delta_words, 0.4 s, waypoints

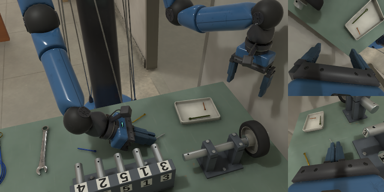R 13 643 516, 84 53 15, 17 0 -99, 6. L 307 544 644, 0 100 -3, -72 2 69, 94. Camera 661, -1 68 74, 100 1 0

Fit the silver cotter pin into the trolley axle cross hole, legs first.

R right 14 up 72 near 21 tipnear 20 ccw 2 tipleft 7 close 6 L right 0
